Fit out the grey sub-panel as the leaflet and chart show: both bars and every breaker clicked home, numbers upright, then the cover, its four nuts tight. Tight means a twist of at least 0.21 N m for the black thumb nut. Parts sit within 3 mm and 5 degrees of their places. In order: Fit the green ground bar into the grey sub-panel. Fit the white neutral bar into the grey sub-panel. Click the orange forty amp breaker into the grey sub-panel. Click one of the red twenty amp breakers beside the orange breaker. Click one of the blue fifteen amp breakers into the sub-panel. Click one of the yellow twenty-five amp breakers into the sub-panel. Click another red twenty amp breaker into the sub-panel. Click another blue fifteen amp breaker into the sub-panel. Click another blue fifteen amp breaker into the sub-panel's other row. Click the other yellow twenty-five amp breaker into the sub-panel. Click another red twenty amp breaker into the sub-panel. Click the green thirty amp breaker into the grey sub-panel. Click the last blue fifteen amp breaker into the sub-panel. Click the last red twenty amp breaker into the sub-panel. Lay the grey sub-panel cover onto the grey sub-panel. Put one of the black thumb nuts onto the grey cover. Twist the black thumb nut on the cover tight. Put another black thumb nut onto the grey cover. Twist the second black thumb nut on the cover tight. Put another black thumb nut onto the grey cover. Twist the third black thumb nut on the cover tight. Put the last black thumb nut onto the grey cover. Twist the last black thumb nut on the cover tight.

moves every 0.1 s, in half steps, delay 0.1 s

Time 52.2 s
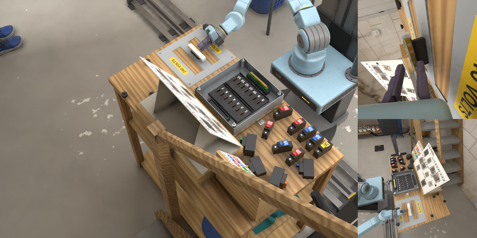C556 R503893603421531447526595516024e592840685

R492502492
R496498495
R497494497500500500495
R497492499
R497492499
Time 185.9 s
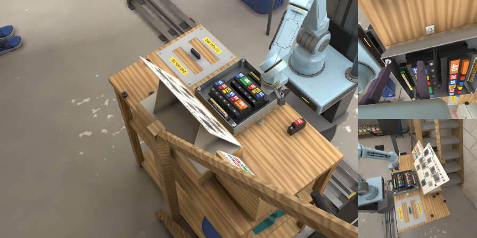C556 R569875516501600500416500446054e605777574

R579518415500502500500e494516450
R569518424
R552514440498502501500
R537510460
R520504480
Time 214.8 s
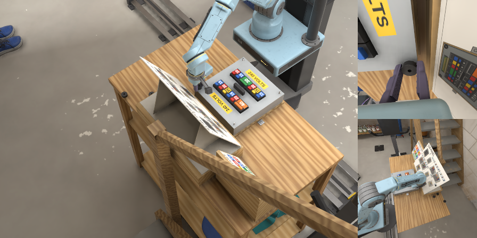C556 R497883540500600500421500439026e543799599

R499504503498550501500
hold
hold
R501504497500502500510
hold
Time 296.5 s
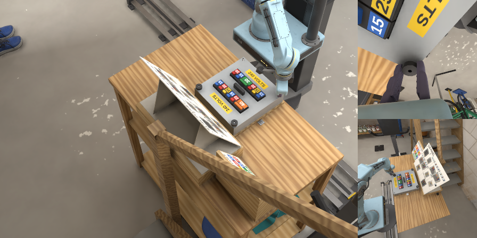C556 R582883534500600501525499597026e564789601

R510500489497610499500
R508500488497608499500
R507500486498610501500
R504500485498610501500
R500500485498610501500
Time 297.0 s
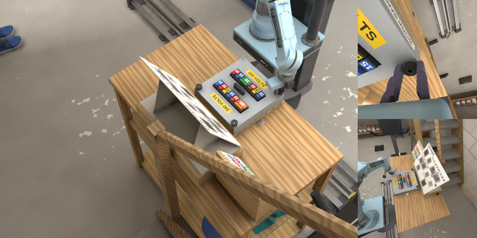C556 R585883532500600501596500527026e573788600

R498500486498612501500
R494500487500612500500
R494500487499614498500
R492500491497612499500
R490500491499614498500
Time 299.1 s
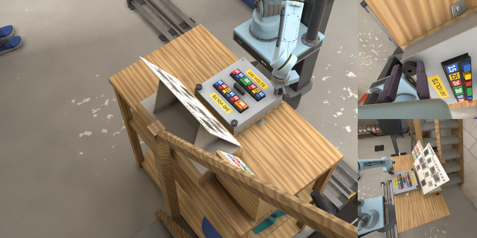C556 R579883529500600500406500466036e594789598

R500500500500498500500
R498500496500474500500
R496500491500438500500
R501500487500410500500
R508500488500394500500
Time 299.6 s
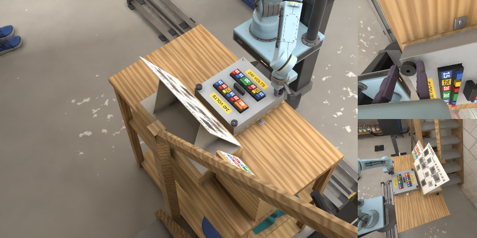C556 R578883528500600500421500438036e592789597

R513500490501388502500
R515500494501386502500
R517502499501384502500
R518500501500386500500
R518500505500386500500
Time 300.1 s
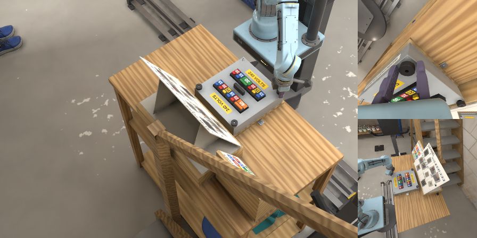C556 R582883526500600500517500402036e585789596

R515500509501384502500
R512500512501384502500
R508500514501386502500
R505500517500386500500
R504500518500388500500
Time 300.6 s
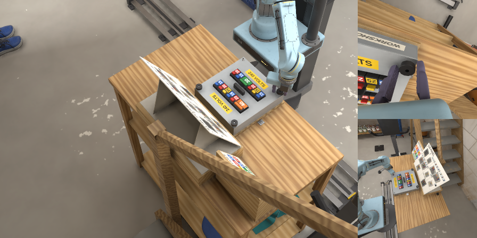C556 R586883529500600500596500471036e579789598

R498500516501390502500
R496500515501392502500
R493500514500392500500
R490500513500392500500
R487500510500396500500
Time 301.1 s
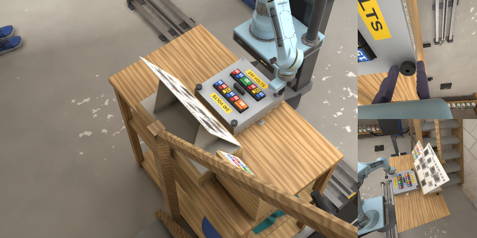C556 R585883534500600500573500568036e571788601

R485500506500396500500
R485502505500396500500
R484502503501396502500
R484500498501396502500
R485500496500394500500
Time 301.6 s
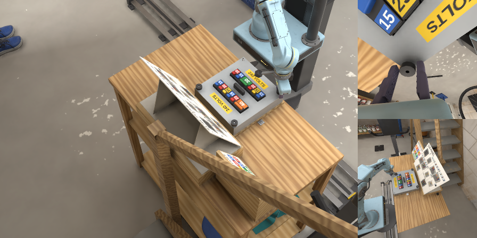C556 R581883535499600500482500598036e562789602

R486502493500396500500
R491500489501402502500e460522489
R498500486501412502464e467524484
R502500488502440499500e482516488
R502500495
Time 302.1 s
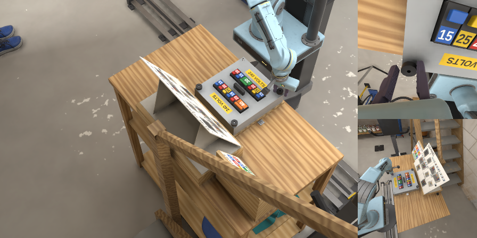C556 R579883532500600500411500546033e552794600

R502500499500496500500
hold
hold
hold
hold
R502500504500536500500
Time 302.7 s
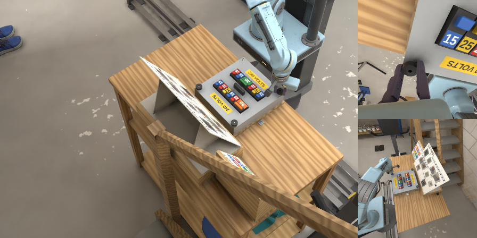C556 R579883532500600500409500542025e551795599

R503500507500572500500
R507500506499590498500
R509500507499600498500
R511500504497606499500
R512500502497606499500
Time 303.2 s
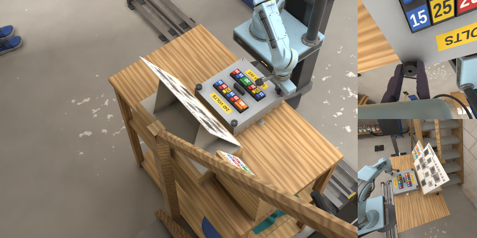C556 R580883534500600501463499593025e557792601

R511500500497604499500
R512500497497604499500
R511500495497604499500
R509500492497608499500
R509500490498608501500
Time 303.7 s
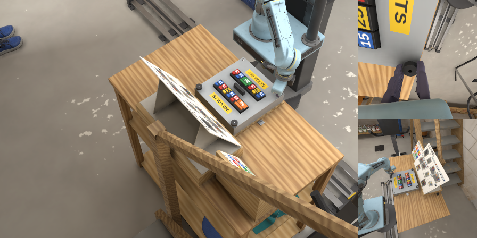C556 R583883533500600501559499581025e567789601

R506500489498610501500
R505500487497610499500
R501500487498608501500
R498500486498610501500
R496500486498608501500
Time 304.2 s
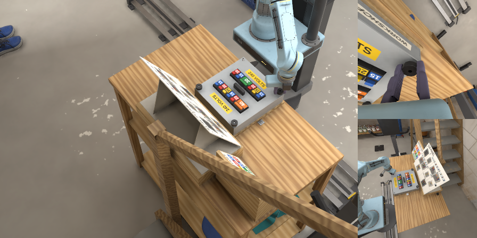C556 R585883530500600501599500490025e575788599

R494500487498610501500
R491500489498612501500
R489500490498614501500
R488500492497614499500
R487500495497616499500
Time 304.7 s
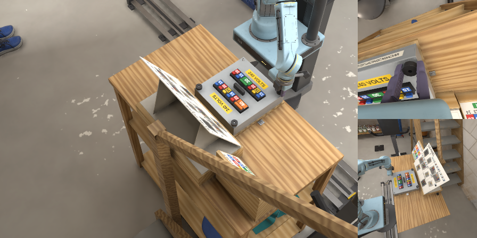C556 R583883528500600501538501408025e582789598

R487500499497614499500
R487500501497616499500
R486500504497616499500
R490500507497612499500
R492500508497602499500
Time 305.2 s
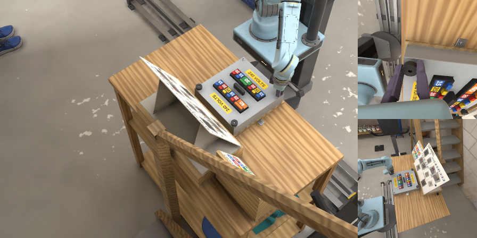C556 R580883528500600500435500424025e589789597

R494500507499584498500
R497500503500548500500
R498500501500516500500
hold
hold
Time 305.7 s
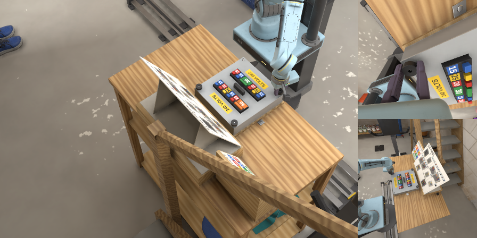C556 R579883529500600500406500465025e593789598

R500500500500500500511
hold
hold
R500500500
R498500496500480500500
R497500488500446500500
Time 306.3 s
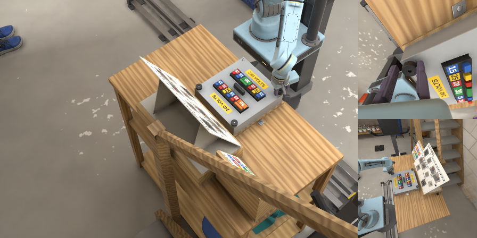C556 R579883529500600500406500466036e593789598

R498500486500418500500
R508500488500398500500
R513500490500386500500
R516500493499386503500
R516500497499384503500
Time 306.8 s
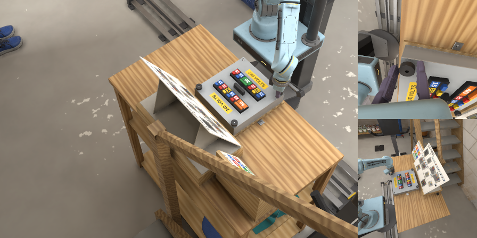C556 R580883526500600500459500409036e587790596

R518500501501386502500
R515500504501386502500
R515500509500386500500
R515500513500384500500
R510500513501384502500
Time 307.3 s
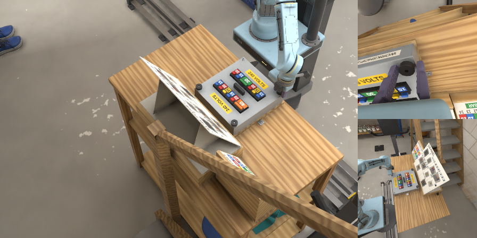C556 R584883527500600500563500422036e581789597

R507500516501384502500
R503500516501390502500
R500500515501390502500
R496500517500390500500
R492500517500392500500
